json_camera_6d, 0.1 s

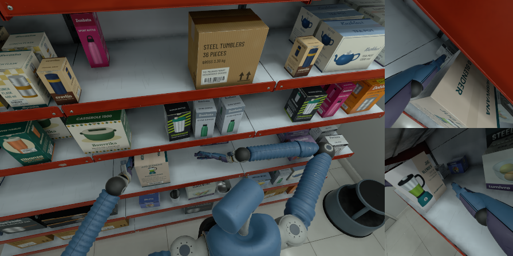R 72 244 1227, -71 70 -8, -55 -48 68, 31, tips 62 120 83, 27 160 111, 4 172 117, -18 159 117. L -242 180 1128, 77 -24 59, 63 14 -76, 31, tips 62 -120 84, 27 -161 111, 4 -172 118, -18 -163 113. Camera 1182, 3 -64 -77
{"right": {"position": [0.072, 0.244, 1.227], "rotation": [-0.439, -0.531, -0.725, -0.547, -0.482, 0.684], "gripper": 0.031, "thumb": [0.062, 0.120, 0.083], "index": [0.027, 0.160, 0.111], "middle": [0.004, 0.172, 0.117], "ring": [-0.018, 0.159, 0.117]}, "left": {"position": [-0.242, 0.180, 1.128], "rotation": [-0.102, -0.959, -0.264, 0.631, 0.143, -0.763], "gripper": 0.031, "thumb": [0.062, -0.120, 0.084], "index": [0.027, -0.161, 0.111], "middle": [0.004, -0.172, 0.118], "ring": [-0.018, -0.163, 0.113]}}

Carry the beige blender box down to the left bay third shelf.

{"right": {"position": [0.040, 0.253, 1.212], "rotation": [-0.421, -0.547, -0.724, -0.566, -0.466, 0.680], "gripper": 0.031, "thumb": [0.063, 0.120, 0.084], "index": [0.027, 0.160, 0.111], "middle": [0.004, 0.172, 0.118], "ring": [-0.018, 0.163, 0.112]}, "left": {"position": [-0.240, 0.184, 1.127], "rotation": [-0.094, -0.958, -0.272, 0.626, 0.156, -0.764], "gripper": 0.031, "thumb": [0.062, -0.121, 0.084], "index": [0.027, -0.161, 0.111], "middle": [0.004, -0.172, 0.117], "ring": [-0.018, -0.162, 0.113]}}
